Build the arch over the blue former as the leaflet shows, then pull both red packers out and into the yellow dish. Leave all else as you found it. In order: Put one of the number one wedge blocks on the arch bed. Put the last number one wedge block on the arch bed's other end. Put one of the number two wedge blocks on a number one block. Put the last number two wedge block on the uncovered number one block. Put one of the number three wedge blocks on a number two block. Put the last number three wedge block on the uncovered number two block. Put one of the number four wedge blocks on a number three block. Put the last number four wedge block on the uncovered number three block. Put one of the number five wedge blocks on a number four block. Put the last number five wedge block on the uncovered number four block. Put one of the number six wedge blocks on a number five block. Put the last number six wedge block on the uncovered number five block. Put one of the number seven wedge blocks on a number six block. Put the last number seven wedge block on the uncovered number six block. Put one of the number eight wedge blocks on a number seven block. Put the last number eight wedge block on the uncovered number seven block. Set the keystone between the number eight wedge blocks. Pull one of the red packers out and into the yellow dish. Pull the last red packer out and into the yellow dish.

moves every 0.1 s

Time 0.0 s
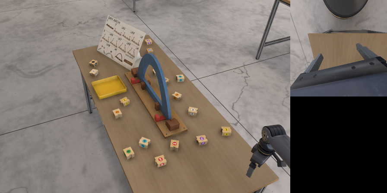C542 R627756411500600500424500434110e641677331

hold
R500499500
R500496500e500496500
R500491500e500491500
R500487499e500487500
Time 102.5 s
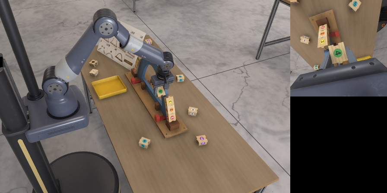C542 R524732517490597520409500458043e462624494

R533497525524502510500
R526510517519502508500
R517517511513501506500
R508516506507501503500
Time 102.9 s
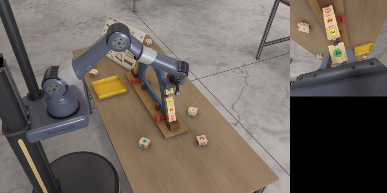C542 R534736524481588543409500459043e475637491

R502509502503501501500
R499502500
hold
hold
R498505502
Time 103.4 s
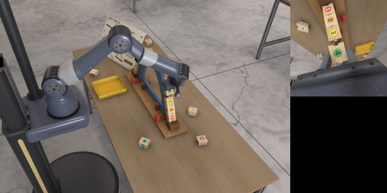C542 R535737525481587545409501460043e476640490

R497510505500500501500
R497511504
R498508502
R498506500
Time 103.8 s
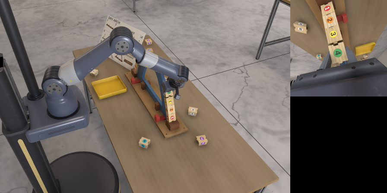C542 R534742526480587545409500460043e478642491

R499504500
R499503499
R499502499
R499501499
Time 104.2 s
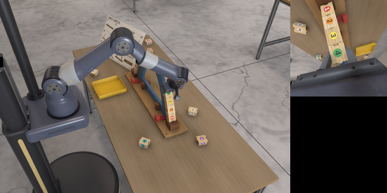C542 R534743526480587545409500460043e478643491

hold
hold
R499501499500500500523
hold
hold
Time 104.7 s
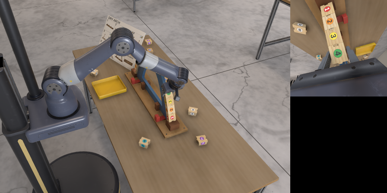C542 R534744526480587545409500460053e478643491

hold
hold
hold
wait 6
R501489494
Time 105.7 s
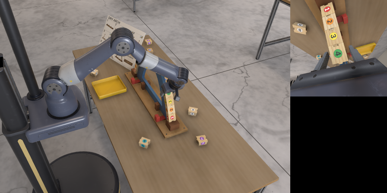C542 R534744526480587545409500460066e478643491

R503480486499500499500
R500484472498496496500
R495495460496492493500
R488512454494488491500
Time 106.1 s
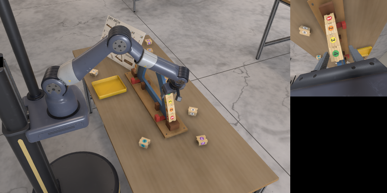C542 R534739515482589541411503454066e475638487

R481527454492485488500
R476537458491482487500
R472540464490481488500
R469542467489481490500
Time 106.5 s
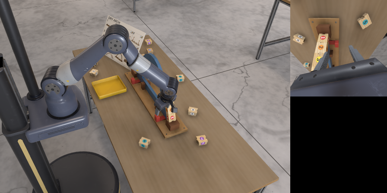C542 R524753497490596526427511433066e473635482

R467541469489482491500
R467539469489483493500
R469535470490485494500
R472532472492488496500
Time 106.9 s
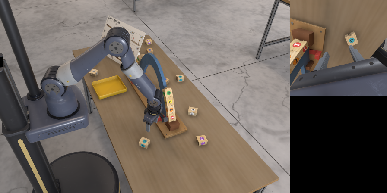C542 R512769486496599511445507417066e475637480

R476527476493491497500
R483522483495493498500
R489517488496494498500
R494510494
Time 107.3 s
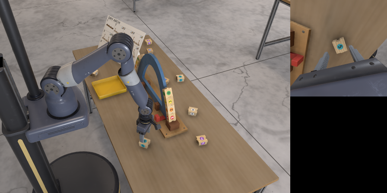C542 R503781476500600501458501409066e478642477

R497503498
hold
hold
R500510500500499500500
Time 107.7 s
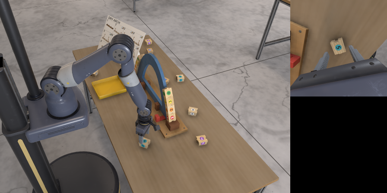C542 R502782476500600500458500409066e478643477

R501520499
R500524499500499500500
R500521499
R500516500
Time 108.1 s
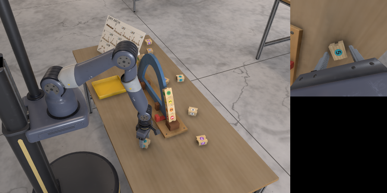C542 R503790475500600500460500409066e483651476

R499512500
R499506500
hold
hold
R499499500500500500460
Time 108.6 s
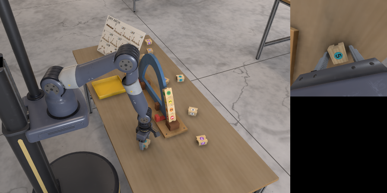C542 R503794475500600500460500409066e484654476

R500499500500500500460
R500500500500500500460
R499500500500500500460
R499499500500500500460
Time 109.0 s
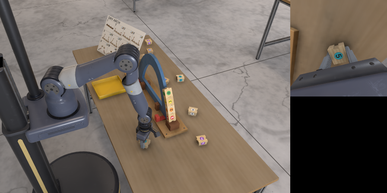C542 R503794475500600500460500409044e484654476

R499499500500500499490
R500498500500500499490
R500488501501500500490
R502477503502501501500
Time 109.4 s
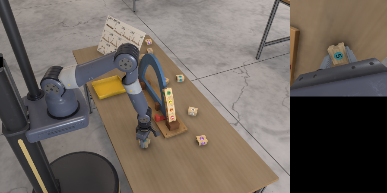C542 R503792476500600501459501409043e483652476

R505468511504504503500
R508462520507507505500
R510456528510509507500
R511452533512511508500
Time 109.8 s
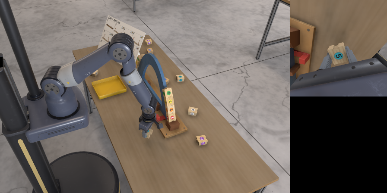C542 R506777484494599510451506413043e477641479

R510451535512511509500
R508450537511511510500
R505450536511511510500
R504449536511511510500
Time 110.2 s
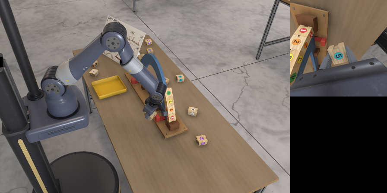C542 R510756499485595528436512424043e470631482

R504448536511510511500
R505449536511510511500
R508449537512512512500
R512452538514513513500
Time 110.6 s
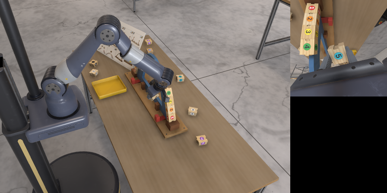C542 R512736513477587543425512435043e465626485

R521462536515513514500
R530473534515513516500
R532490527513511515500
R529504519511508512500
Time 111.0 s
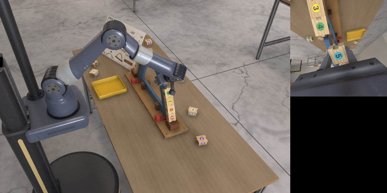C542 R524722529469568566411505454043e473634486

R521513512508506509500
R513515508505504506500
R505509504
R500503501501501501500
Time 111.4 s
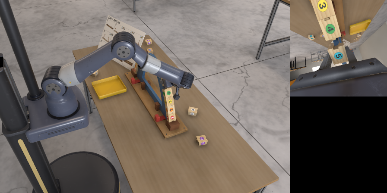C542 R531727533467560573409500459043e480645486

R499500500
hold
hold
hold
R499504502
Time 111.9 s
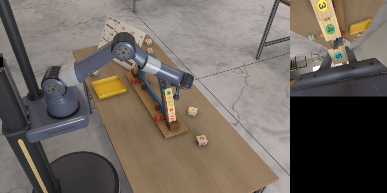C542 R531727533467559574409500460043e480645486

R498509503
R498511503
R499508501
R499506500
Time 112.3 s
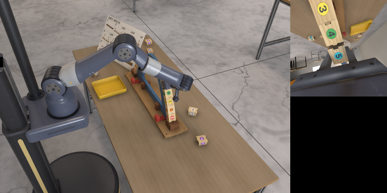C542 R531731534467559574409500459043e481648486

R499504499
R499503499
R500502499
R500501499
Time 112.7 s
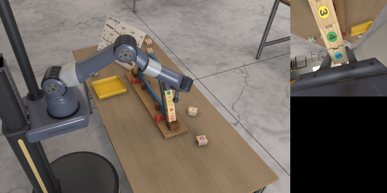C542 R531733534467559574409500460043e482649486

hold
R499500499499500499500
hold
hold
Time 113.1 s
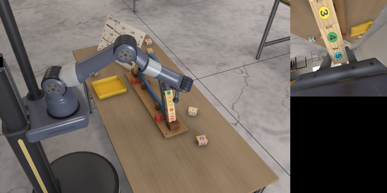C542 R531733534468560573409500459043e482649486

R499500500500500500523
hold
hold
hold
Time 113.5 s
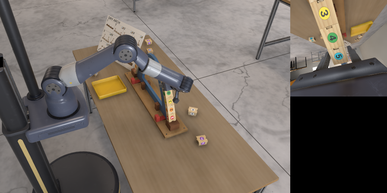C542 R531733534468560573409500460061e482649486

hold
hold
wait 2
R503491490499501501500
R509486480496503502500
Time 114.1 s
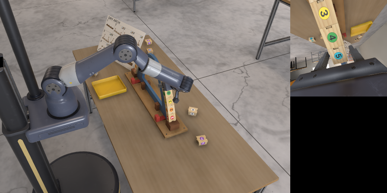C542 R531732532468560573408499460066e482648486

R519495469489508507500
R526511462482514513500
R531524458477520516500
R531530458475523516500
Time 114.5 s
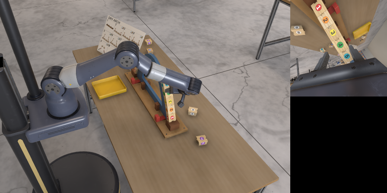C542 R542735517470571564405476481066e485655481

R528530460475526515500
R524528461475527513500
R518524464475526511500
R513522468477525509500
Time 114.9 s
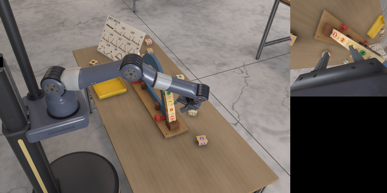C542 R552747500474585545414458529066e489667477

R509519474480523507500
R505515480484518505500
R501509489490510502500
R500503496
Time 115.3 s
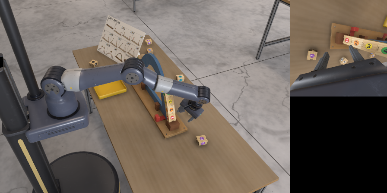C542 R555754492477592531429462560066e489671477

hold
R499499500500500500500
hold
hold
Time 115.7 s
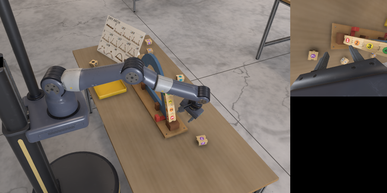C542 R555754491477592531429463560066e489670477

B502503500
B506509500
B510516500
B514523500
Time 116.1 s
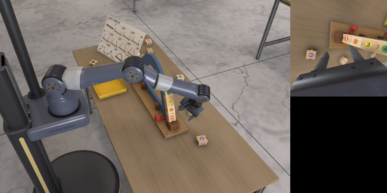C542 R556754495477592531429462560066e490671481

B518529500
B521534499
B524539499
B527545500
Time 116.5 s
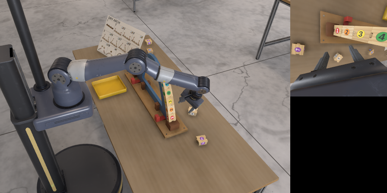C542 R559754512477592531429462560066e493671498

B530549500
B533553499
B535556499
B536559500
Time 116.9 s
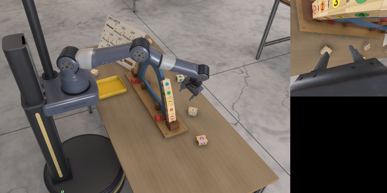C542 R563754538477592531429463560066e497671524

B537560500
B537560499
B538561499
B538561500
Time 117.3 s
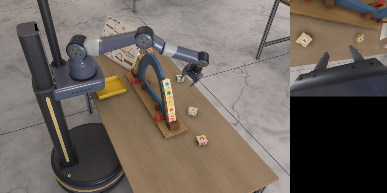C542 R568754568477592531430463560066e502671554

B537559500
B536558499
B534555499
B532552500
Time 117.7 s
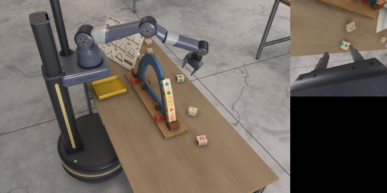C542 R573754597478592531430463560066e507670583

B529547500
B526543500
B523537500
B520532500
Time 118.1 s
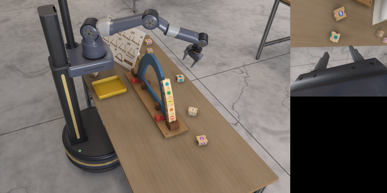C542 R576754619478592531430463560066e510670605

B516527499
B512520499
B508513500
B505507500
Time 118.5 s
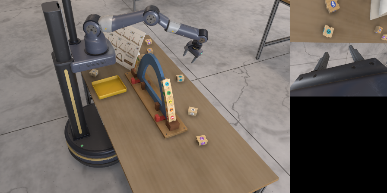C542 R578754630478592531430463561066e512670615

hold
R499500499
hold
hold
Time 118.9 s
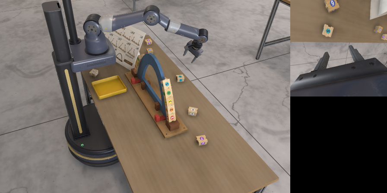C542 R578754630478592531430463561066e512670616

hold
R496508497495506501500
R492518494490512502500
R488525493486517503500
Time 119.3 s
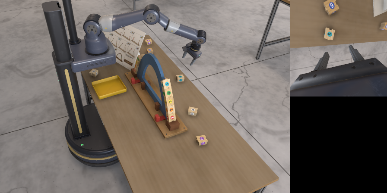C542 R576759628479595525439467572066e512669617

R486529492483520503500
R485531491483522502500
R484531490483522500500
R485527491485519499500
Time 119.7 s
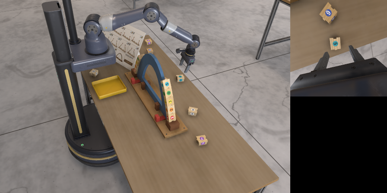C542 R570773624481598507466487593066e512668620

R487522493488516498500
R489519494490513499500
R492516496493509499500
R496510498
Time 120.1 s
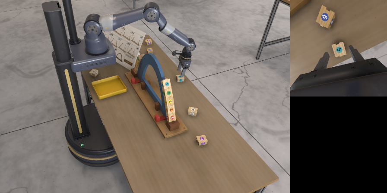C542 R566781622483598497482500598066e512668623

R499503499499501499500
hold
R499499500500500500500
R499500500
R500509501
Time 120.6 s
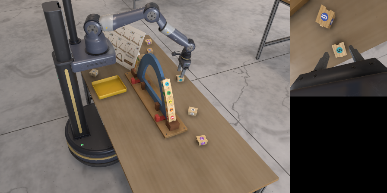C542 R566782622483599497483500599066e512669623

R501518501500500501500
R501522501
R500520500
R499516500
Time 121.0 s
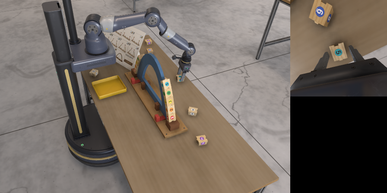C542 R567790623482598497483500599066e514677623

R499512500
hold
hold
hold
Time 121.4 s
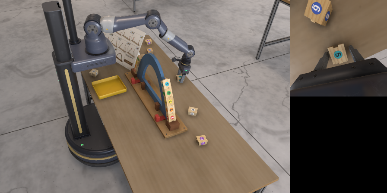C542 R567793623482598497483500599066e514680623

hold
R499500500500500500460
R499500500500500500460
R499499500500500500460
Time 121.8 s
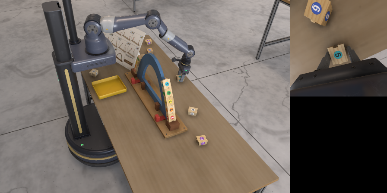C542 R566794623482598497483500599048e514680623

R500499500500500500460
R500499500500500500460
R499499500500500500490
R498493499500500499490
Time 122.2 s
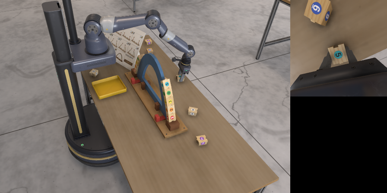C542 R566793623482598497483500599043e514680623

R497483499499501499490
R494473498497504498500
R487470497494508497500
R480466494492512495500
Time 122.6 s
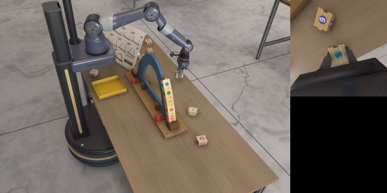C542 R563782622486599492492507599043e512668624

R474461493489515493500
R469457492487517491500
R466454492486518489500
R465451493487518489500
